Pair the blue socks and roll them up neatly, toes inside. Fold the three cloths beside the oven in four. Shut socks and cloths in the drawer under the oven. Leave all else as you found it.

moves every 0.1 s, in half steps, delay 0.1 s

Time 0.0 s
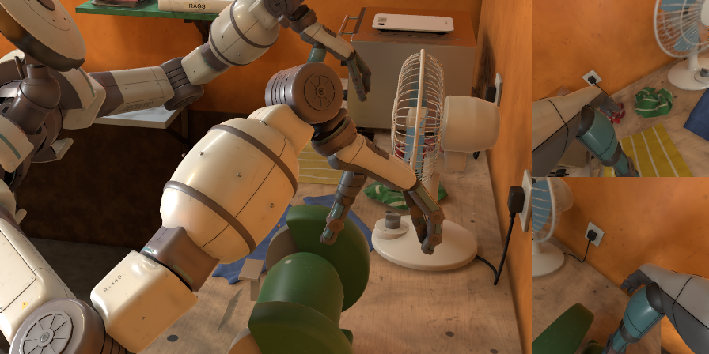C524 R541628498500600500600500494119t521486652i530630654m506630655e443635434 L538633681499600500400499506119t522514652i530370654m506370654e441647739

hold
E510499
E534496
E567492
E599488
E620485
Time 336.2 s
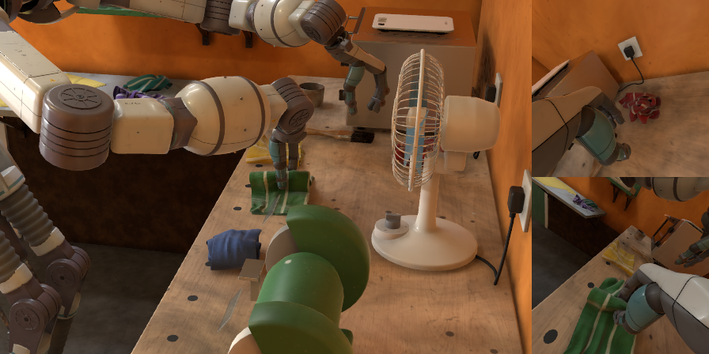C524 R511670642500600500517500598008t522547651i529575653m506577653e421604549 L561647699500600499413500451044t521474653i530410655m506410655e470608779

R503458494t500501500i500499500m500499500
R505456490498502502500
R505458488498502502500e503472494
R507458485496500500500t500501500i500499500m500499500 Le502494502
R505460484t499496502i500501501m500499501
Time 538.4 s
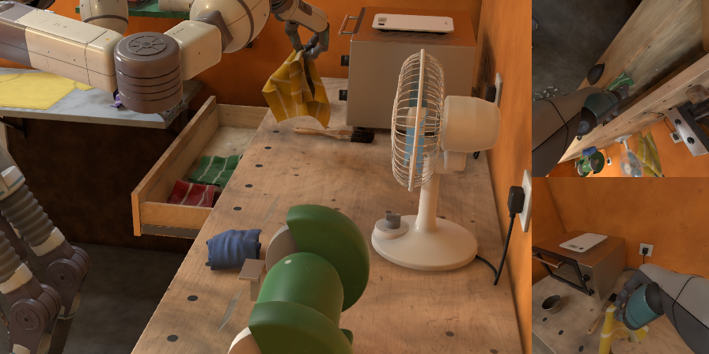C524 R524613707496587549600507497000t521551652i530569654m506568653e448590580 L440660775581466452476407527000t583382598i533399630m507395637e367556858

R512500501492516495500 L541492488
R512500501492514495500 L537494489
R512500499492512495500 L533496491
R510500499494512495500 L527498492
R506500499496510496500 L520500494
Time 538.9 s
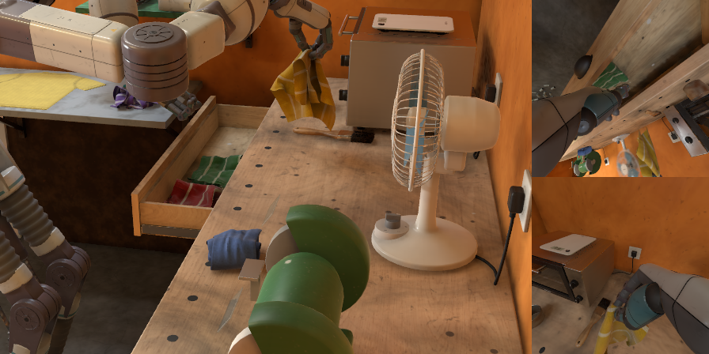C524 R528613707506590543599501483000t521551652i530569654m506568653e450587584 L449659772581466452477407527000t583382598i533399630m507395637e368558858

R504500500 L512498497
hold
R500500500
R498500500500500498500
hold
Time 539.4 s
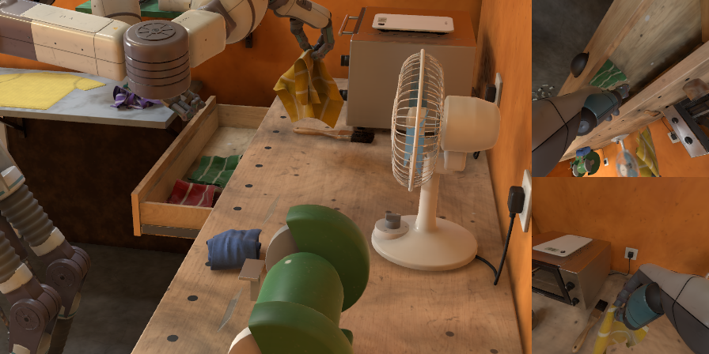C524 R528613707508590542598500481000t521551652i530569654m506568653e451587585 L451658772581466452477407527000t583382598i533399630m507395637e369558858

R500500500
hold
hold
hold
R502500500
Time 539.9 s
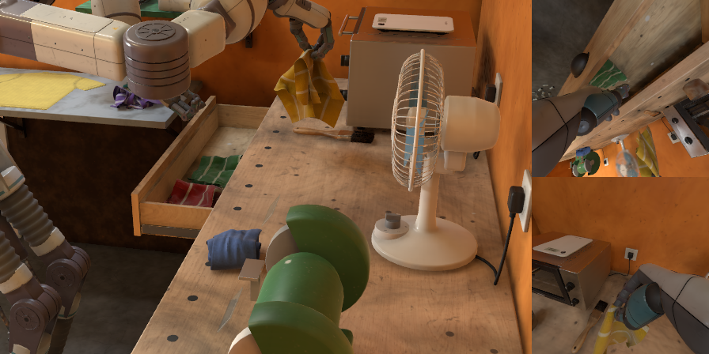C524 R528613707508590542598500481000t521551652i530569654m506568653e451587585 L451658772581466452477407527000t583382598i533399630m507395637e369558858

hold
hold
hold
hold
hold
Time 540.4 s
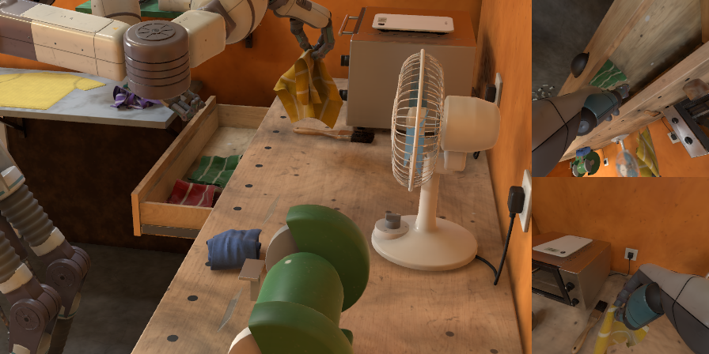C524 R528613707508590542598500481000t521551652i530569654m506568653e451587585 L451658772581466452477407527000t583382598i533399630m507395637e369558858

hold
hold
hold
hold
hold
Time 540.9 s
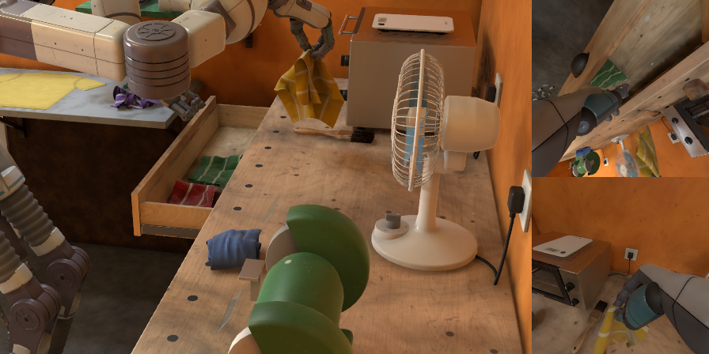C524 R528613707508590542598500481000t521551652i530569654m506568653e451587585 L451658772581466452477407527000t583382598i533399630m507395637e369558858

hold
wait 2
Lt505505504i500498505m500500501
Lt515534522i499491516m500495505
Lt502571544i498476521m500491509
Lt462600549i497480517m499484513
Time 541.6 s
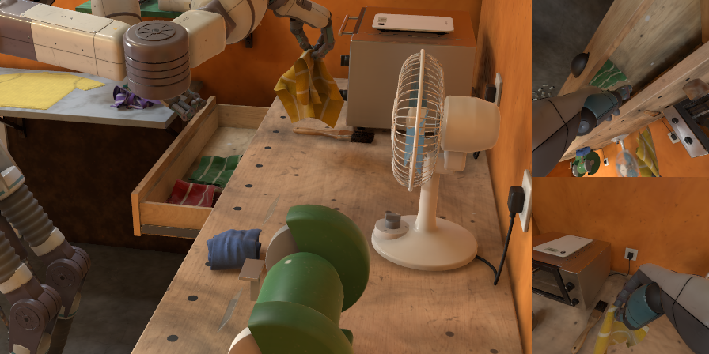C524 R528613707508590542598500481000t521551652i530569654m506568653e451587585 L451658772581466452477407527000t595403613i532391643m507391641e369558858

Lt434592531i498488507m499485510
Lt439559510
Lt467530497i500497500m500492503
Lt486512496
Lt494505498m500497501
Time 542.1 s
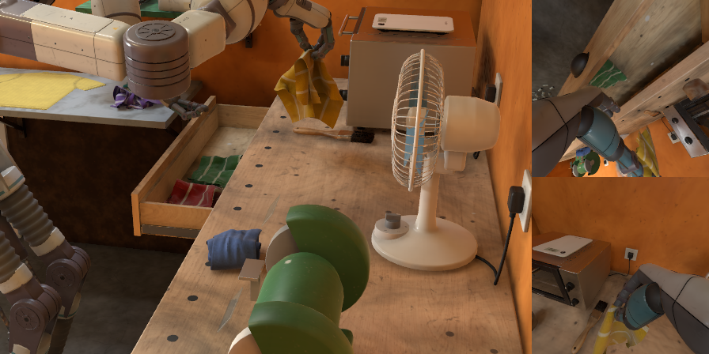C524 R528613707508590542598500481000t521551652i530569654m506568653e451587585 L451658772581466452477407527119t526511653i530371654m506371654e369558858

R500502500 Lt497500500i500501500m500501500
R500506500 L504500498m500502500
R500514500 L508502497498500500500t500498501m500501500
R500520500 L512502497494496504500
R500524500 L514500495491494511500t500495501i500498499m500501500
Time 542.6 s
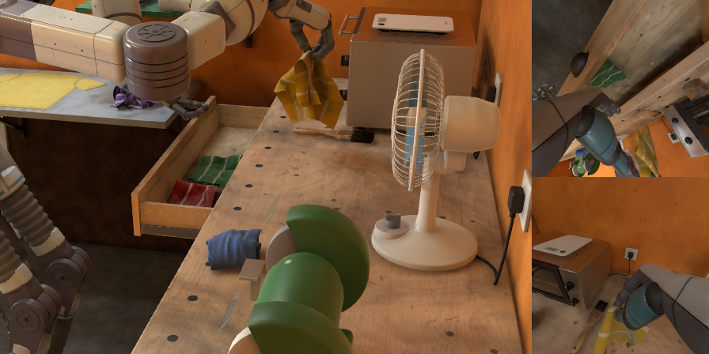C524 R528616707508590542598500481000t521551652i530569654m506568653e451588585 L452659772581466452477407528118t522512652i530377656m506371655e369559858

R500524498e498504498 L515498493487494515500t500498501i500497499m500502500
R500526496498500500500 L516498495485492515500t500498501i500495499m500501500
R500526496498498500500 L516498495485490515500t500495501i500497499m500501500
R498532496 L517500492485492515500t499499500i500497499m500502500
R497530492 L521500492485492517500t499499500i500502500m500505500
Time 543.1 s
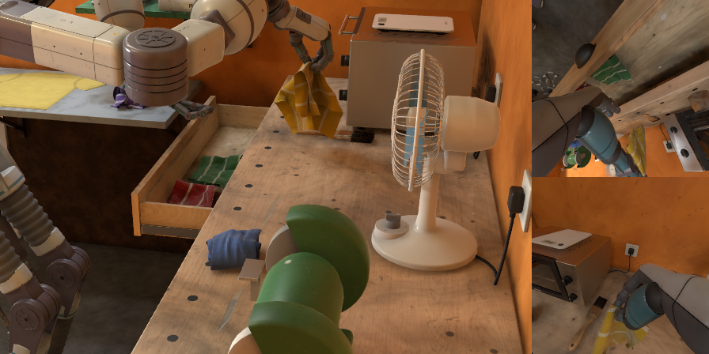C524 R528623706508591541598500482000t521551652i530569654m506568653e450591584 L457659771588472463487408538112t522506654i530375655m506372655e369559858

R497528486 L521498492485490517500t500501500i500499500m500501500
R498526482 L521498490483488517500t500496501i500503501m500501500
R496524480 L523498490483488517500t500500499i500501500m500502500
R494522480 L523498490483488517500t500498499i500502499m500505500
R496520478500498500500 L525498490481488518500t500499499i500501499m500505500
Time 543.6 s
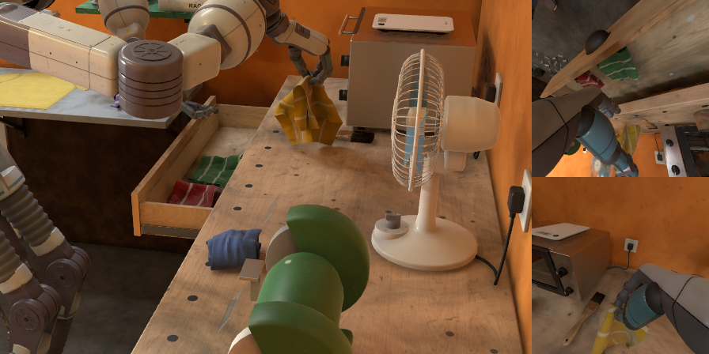C524 R527630702508591541598500482000t521551652i530569654m506568653e447596580 L463659769595482476497414551107t521505654i530378655m506377654e370561858

R496518476e488502479 L527498490482488520500t500497500i500503500m500505500
R496518474 L527498490482488520500i500501500m500501500
R496516472498500502500 L529496489482486520500t500494501i500504501m500502500
R494518474 L531496489482486520500t500499500i500501500m500502500
R494516474 L531496487480486520500t500498500i500503500m500504500
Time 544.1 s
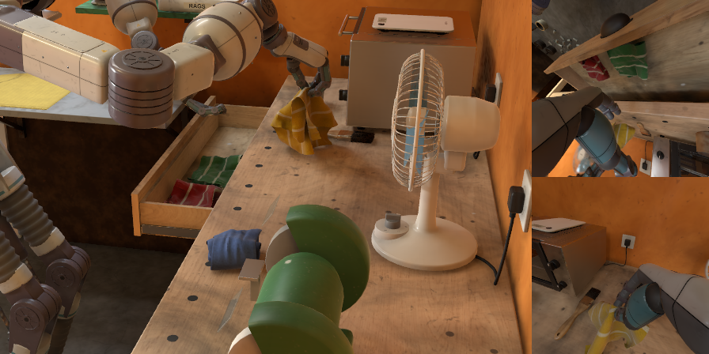C524 R526635695507591540599500483000t521551652i530569654m506568653e443598574 L472659766600498491505426567098t522500654i530382655m506382654e373563858

R494518474 L531496487480484520500t500498499i500502499
R496516474500498500500 L533494487480484520500i500503500m500503500
R496518474 L533496485480482520500t500498500i500504500m500503500
R496518474e486502479 L535496485480482520500t500498500i500501500m500501500
R496518476 L535494485480482520500t500494501i500503500m500502500
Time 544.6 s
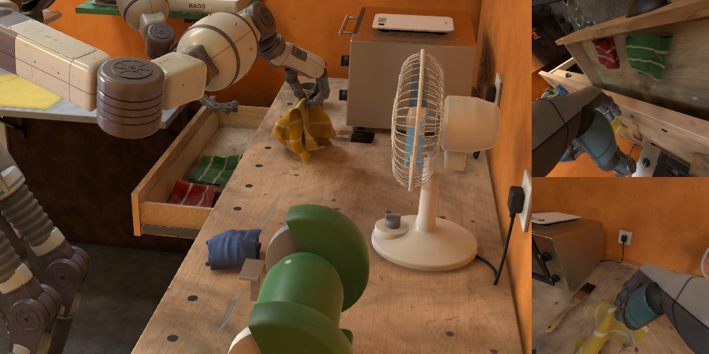C524 R524640688506591540599500484000t521551652i530569654m506568653e439600568 L480659764599515504506440580091t522497653i530386655m506387654e378567858

R496516474498500500500 L537494485480482520500t500498500i500501500m500502500
R494518474 L537494485480480520500t500498500i500504500m500504500
R494518476500498500500 L537494485480480520500t500499500i500504500
R496520474500498500500 L537494483480480520500t500498500i500504500m500503500
R498518474 L537494483480480520500t500499500i500499500m500501500
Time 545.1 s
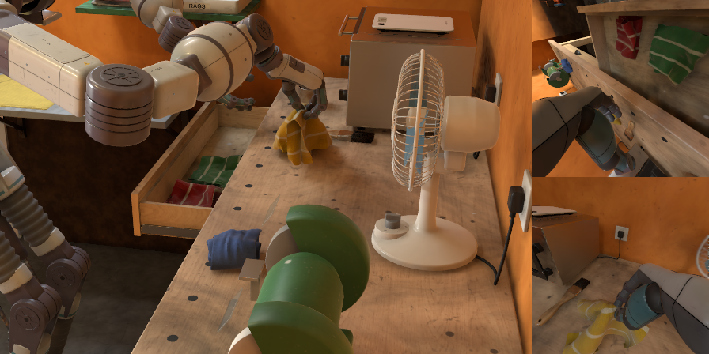C524 R523645681506592540599500485000t521551652i530569654m506568653e435602563 L490658760592535517500457590083t522493654i530390655m506391655e386573857

R496518476 L537494483479478518500t500495500i500502500m500502500
R496518476e485500483 L537494481479478518500t500499500i500501500
R494520476 L537494481480478520500t500497500i500504500m500504500
R494520476500498500500 L537492481479478518500t500498500i500504500
R494524476 L536494479479476518500t500501500i500499500m499500500
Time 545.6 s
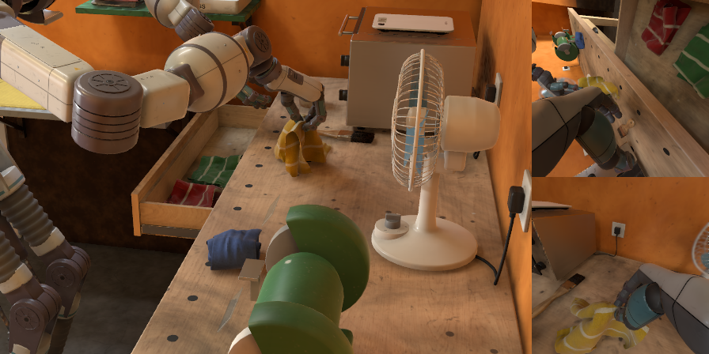C524 R522650675506592539599500485000t521551652i530569654m506568653e430603558 L499657756580555526487475596076t522490654i530393655m506394655e395582854

R496520478 L536494479479476518500t500496500i500502500m500501500
R496520478498500500500 L536492479479476518500t500499500m500502500
R496522476 L534492479479478516500t500496500i500504500m500505500e539518485
R496522478 L532492479481478516500t499500500i501500500m500501500e541518482
R496522478500498500500 L532492477481476516500t500496500i500502500m500501500
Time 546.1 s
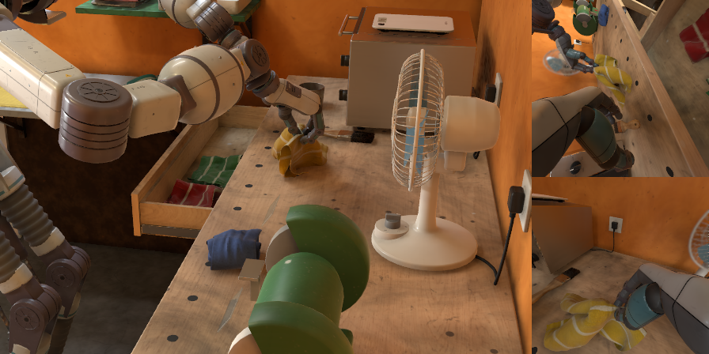C524 R521656668506592538599500485000t521551652i530569654m506568653e426606554 L508656750563572529468490594070t522487654i530397655m506398655e406589850

R496520476 L530496477481476516500t500499500m500502500
R496518476e485498485 L530494477483476515500t500496500i500505500m500505500
R496520478 L528494476483476515500t500496500
R496520478 L528494478483476513500i500505500m500504500
R494524476 L526498478483476513500t500499500i500501500m500501500
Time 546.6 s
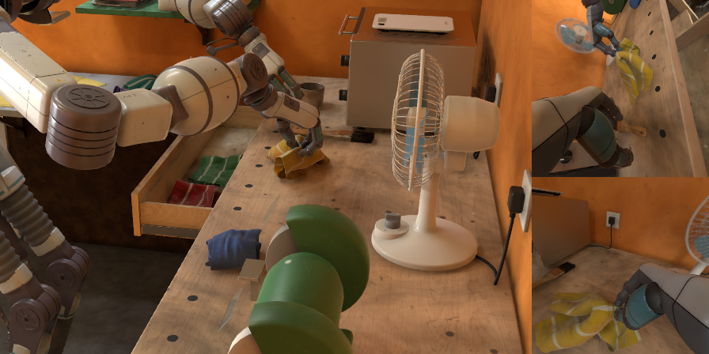C524 R520661662505592538599500486000t521551652i530569654m506568653e421607551 L515655744544585528448499585061t522483654i530401655m506402655e416596844

R494522476498498500500 L524496478483476513500t500495499i500504499m500503499
R496522478 L522496476483476511500t500499500i500502500m500502500
R496520478 L520498478485476511500i500501500m499500500
R496520478 L520498478485478511500t500497500i500502500m500501500
R496518480 L520498478487478511500t500498500i500501500m500501500
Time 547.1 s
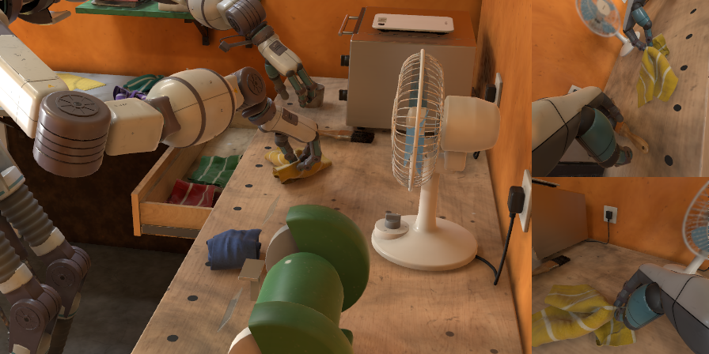C524 R518667656505593538599500487000t521551652i530569654m506568653e417609548 L520655737527594522430504571056t522480653i530404655m505404654e425601838

R496518482 L516500479487478511500t500496500i500503500m500502500
R496518482 L516500479487478509500t499500500i500501500m500501500
R497516484e491496493 L515500483487478509500t500501500
R497512486e493494493 L513502483487478509500t500501500i500499500
R499510488500498500500e494498495 L513502483489480509500
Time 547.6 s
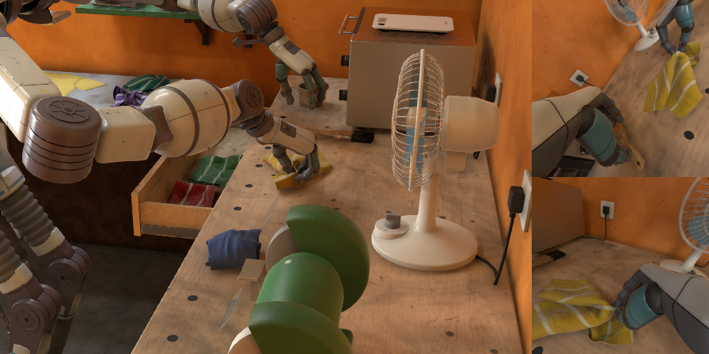C524 R517672651505592538599500487000t521551652i530569654m506568653e414609545 L524655731514598514416504554052t521478653i530407655m506406654e431605833

R497510492 L511504483489482509500
L511502485489480507500
L509504485491480507500
R500500500 L509502487491482507500
L507502489491482507500
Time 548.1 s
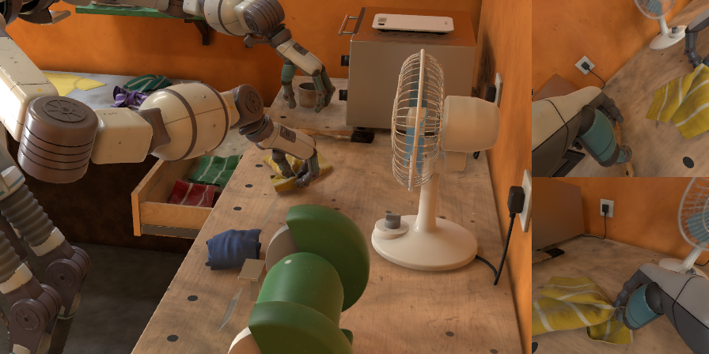C524 R517673650504593538599500488000t521551652i530569654m506568653e413609545 L527656727504600505407502537052t521478653i530406655m506406654e435609829

L505504490491484507500e511504489
L503502494494488504500
R500500500
L500500500
hold
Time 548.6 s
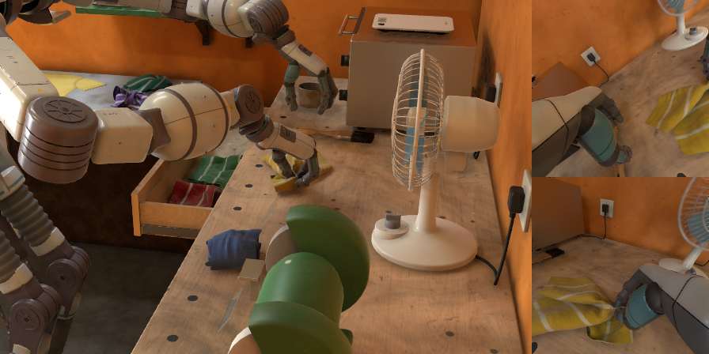C524 R517673650504593538599500488000t521551652i530569654m506568653e414609545 L528656725500600500404500527052t521478653i530406655m506406654e436610827

hold
hold
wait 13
L499502492500498500500t500501500i500499500m500499500
L497502484500494500500
L496504476500490500500
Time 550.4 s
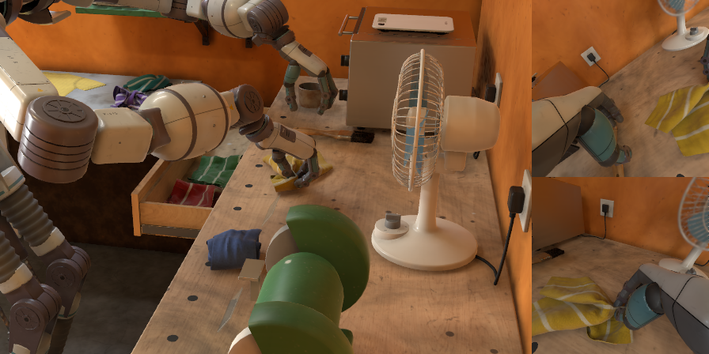C524 R517673650504593538599500488000t521551652i530569654m506568653e413609545 L527656723500600500403500525053t521479653i530405655m506406654e437611826

L496504472500488500500
L493506470500488500500
L493510468500488500500
L493514466500486500500
L493514462500484500500
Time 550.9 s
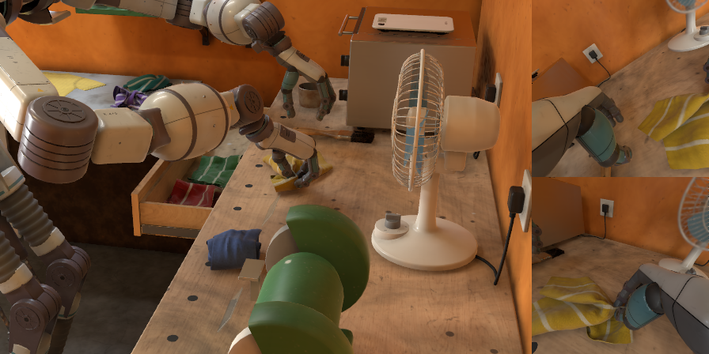C524 R517673650504593538599500488000t521551652i530569654m506568653e414609545 L526659715500600499401500513054t521479653i530405655m506405654e442616819

L493518462500482502500e525518464
L493522462500482502500
L495526466502482500500
L493534470502482500500
L496534476500484500500
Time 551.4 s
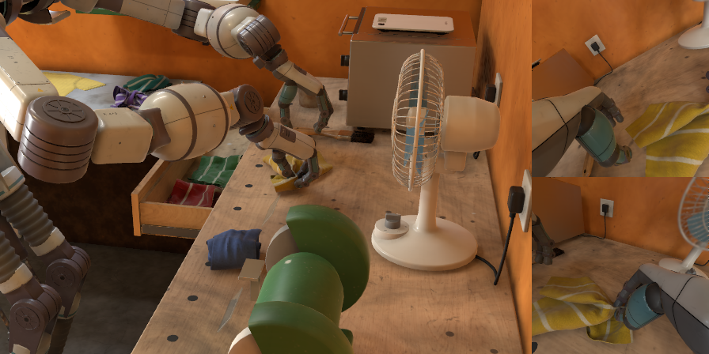C524 R517673650504593538599500488000t521551652i530569654m506568653e413609545 L524665706499600500400499496054t521479653i530405655m506405654e448623809

L498534482500484500500
L497536488500484500500
L497536490500486500500
L499532494500488500500
L499528494500488500500e503510486
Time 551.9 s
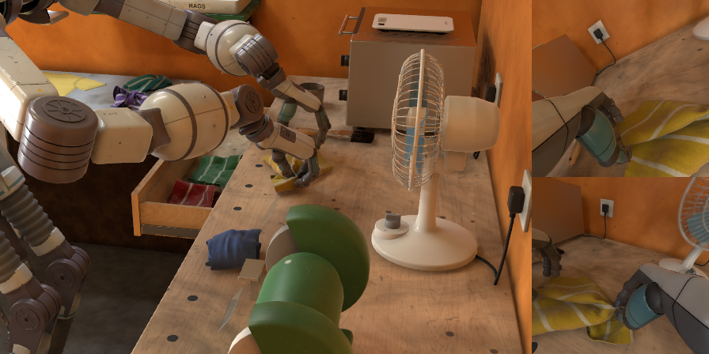C524 R517673650504593538599500488000t521551652i530569654m506568653e414609545 L524675702499600499402499482054t521479653i530405655m506405654e448629803

L498524498502490500500
L500516500502492500500t500502500i500499500m500498500
L502512500500498500500i500498500m500497500
L504506498500504500500m500498500
L506506497500506500500t500505500i500494500m500495501
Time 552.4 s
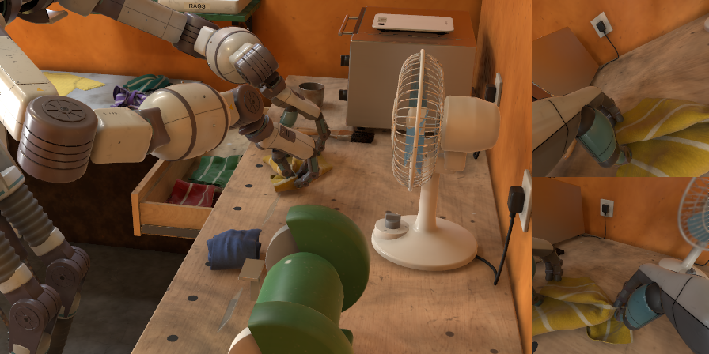C524 R517673650505593538599500488000t521551652i530569654m506568653e413609545 L524678702500600500402500478056t521480653i530404654m506404654e449630801

L508506499500506500500t500502500i500497500m500497501
L508506499t501505500i500494500m500494501
L506506497500506500500t501502500i500497500m500495501
L506506497t501505500i500493501m501492501
L506506497498506502500t501503500i500496500
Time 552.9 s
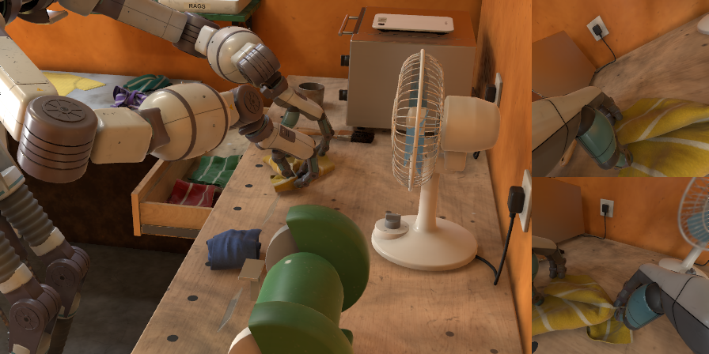C524 R517673650505593538599500488000t521551652i530569654m506568653e413609545 L525678701500600500402500482068t521486653i530397655m506399654e449630801

L506506497498506502500t501506500i500495500m501491500
L506506499500506500500t501503500i500498500m500493500
L508506499500506500500t500504500i500495500m500490500
L508506499500506502500t500502500
L506506499500506502500t500505500i500493499m500491500
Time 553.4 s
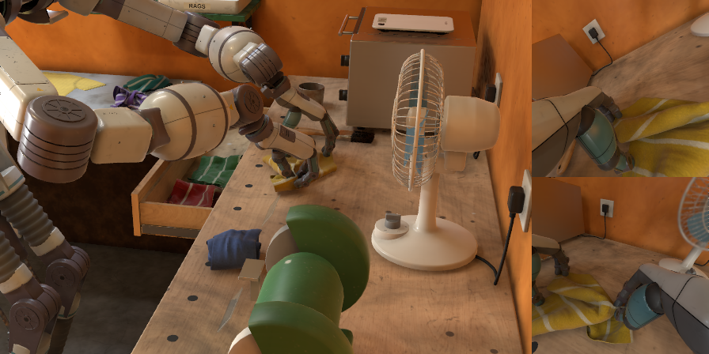C524 R517673650505593538599500488000t521551652i530569654m506568653e413609545 L527678701500600500401500487083t521493653i530391655m506389654e449629802

L506506499
L506506499498504500500t500507500i500493500m499492501
L506504497498506500500t500505500i500499500m499495501
L506504499500506502500t500507500i500498501m500493501
L508506499500506502500i500499500
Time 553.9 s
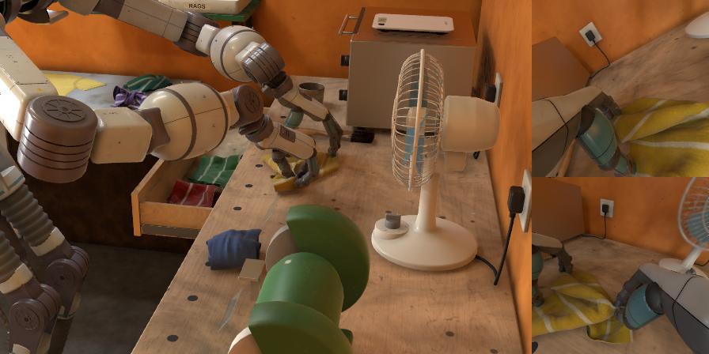C524 R517673650505593538599500488000t521551652i530569654m506568653e413609545 L529678700500600500400500492098t521501653i530384654m505381654e449629802

L508506497498506502500i500496500m500493500
L506506497498506502500t500502500m500494500
L506506499500506502500t500503500i500496500m500494500
L506504499500506502500
L508504499498506502500t500504500i500496500m500495500
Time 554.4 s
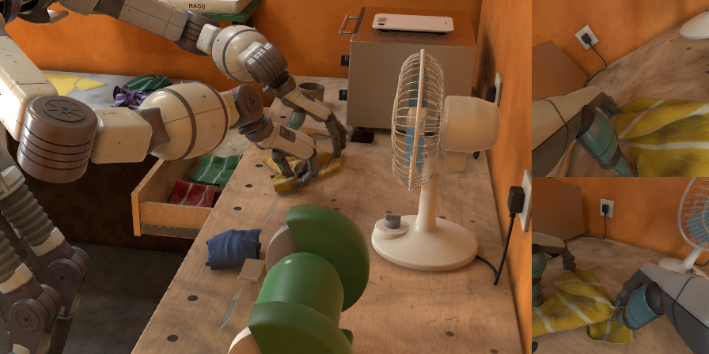C524 R517673650505593538599500488000t521551652i530569654m506568653e413609545 L530678700500600500400500497111t521507653i530378654m505373654e449628802

L508504499498506502500m500497500
L506504499500506502500t501505499i500496500m501496500
L506504499500506502500t501504499
L506504499t501506498i500497499m500495500
L506504499500504502500t500503499
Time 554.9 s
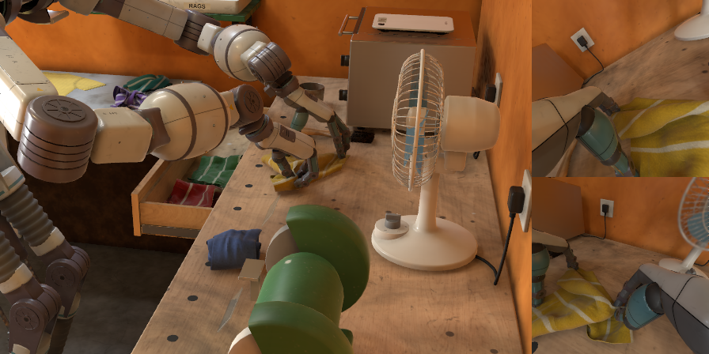C524 R517673650505593538599500488000t521551652i530569654m506568653e413609545 L532678699500600500400500501119t522513652i530373654m506368654e450628802

L504504500500504502500t499500500m500498501
Li500499500m500500501
Lm500502501
hold
L502504500t500499500m500504500
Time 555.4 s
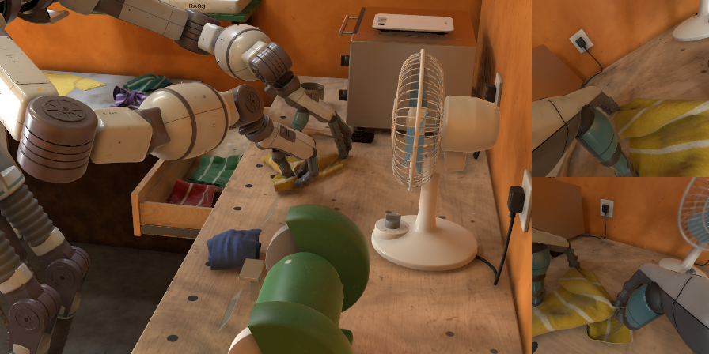C524 R517673650505593538599500488000t521551652i530569654m506568653e413609545 L532678699500600500400500503119t521514652i530371654m506366654e450628802

L510500499499504510500m500505500
L518496496499508516500t500499500i500501500m500506500
L522494496502510518500m500505501
L524494496502510520500t500499501m500504501
L524496496502510520500e526480480
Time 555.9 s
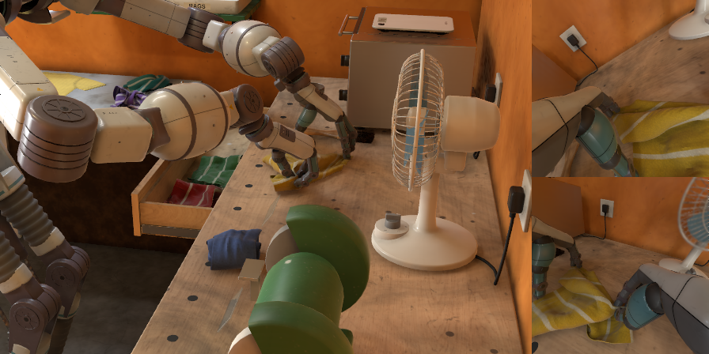C524 R517673650505593538599500488000t521551652i530569654m506568653e413609545 L536676699489599501401489509119t521512652i530372654m505375654e454625798

L522496494500510518500t500497501i500503501m501502500
L523500492499512514500m501500500
L527502488501514508500t500497500i500504500m501500500
L527504486501514506500t500497501i500502500m500501500
L527504486500514504500t500494502i500504501m500502501
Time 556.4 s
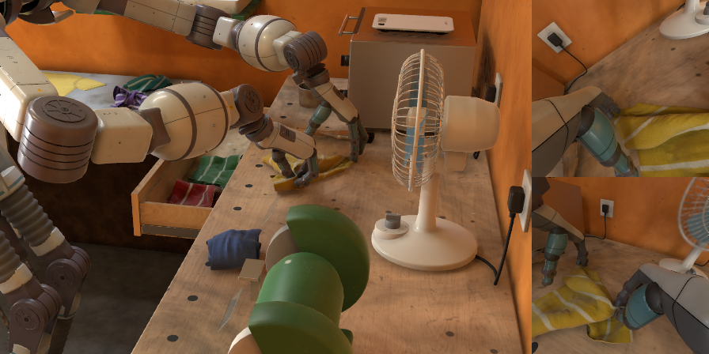C524 R517673650505593538599500488000t521551652i530569654m506568653e414610545 L542675696480598504404480519109t521508653i530377655m506381654e459622793

L527504486500514504500t500497500i500502500m500498500
L527504488500514504500t500499500i500501500m500501500
L525504488500514504500t500497500i500502500m500502500
L525504486500514504500t500501499i500500499m500501500
L527504486500512504500t500498499i500503499
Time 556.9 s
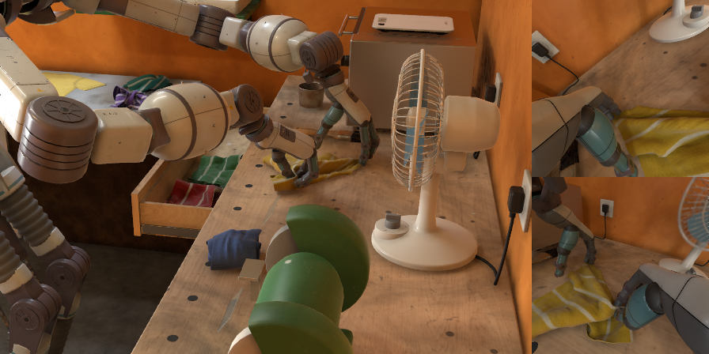C524 R517673650505593538599500488000t521551652i530569654m506568653e414610545 L549675693479597507408477531100t521503654i529382655m506385654e463621786

L525504488502512504500t500498499i500502499
L517504492502508504500t500496500
hold
Lm500497501
hold
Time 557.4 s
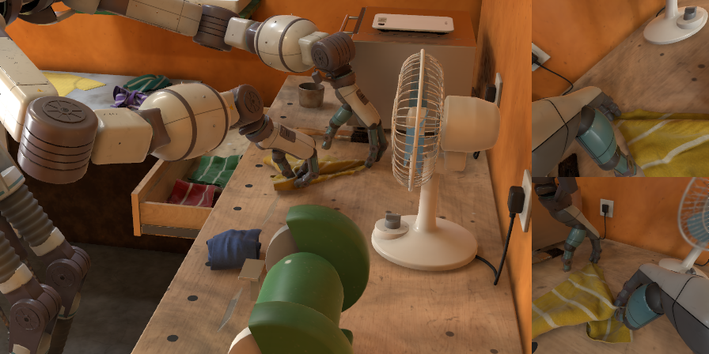C524 R517673650505593538599500488000t521551652i530569654m506568653e414610545 L552675691477597509410476536094t521500653i529385654m506386654e465620782

L500504500i501498501m500496501
L500500500i500499501
L500496500m500495501
L498490500i500501500
L496486500t500499500i500500499m500501500
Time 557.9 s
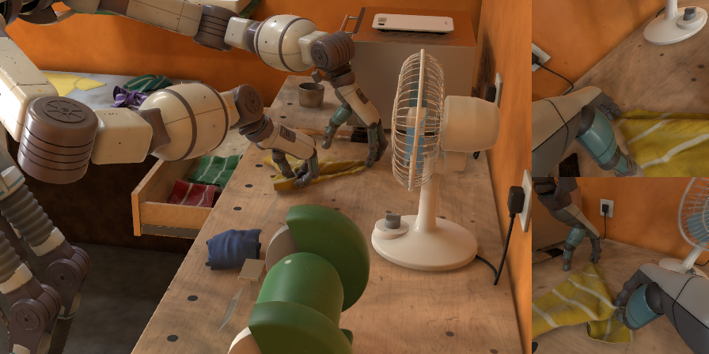C524 R517673650504593538599500488000t521551652i530569654m506568653e414610545 L552674691477597509410475536097t521500653i530384655m506382655e465620782

L494482501498500498500t500497500i500503500e499488512
L492480501497498494500t500496500i500504500m500504499
L486480503497498492500t500496500i500505500m500504500
L482484502497498492500t500499500i500501500m500501500
L480484502497498492500t500494500i500503500m500502500
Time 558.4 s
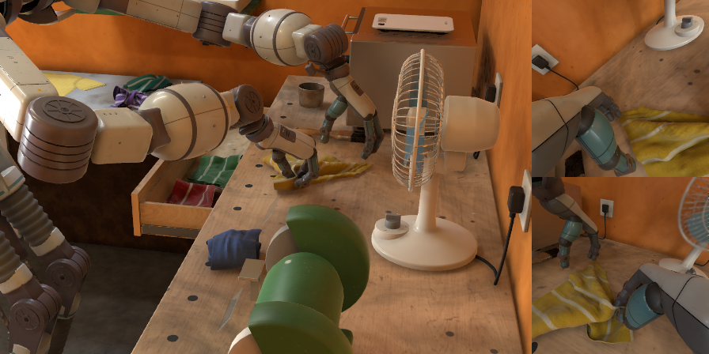C524 R517673650504593538599500488000t521551652i530569654m506568653e413609545 L549669691482598507408481535088t522496653i530389655m506387655e464618787

L478486502497498492500t500498500m500503500
L472492500495496492500t500496500i500504500m500505500
L470496501495496492500t500496500i500504500m500505500
L470500501497498492500i500504500m500505500
L472502500497498492500t500497500i500504500m500505500
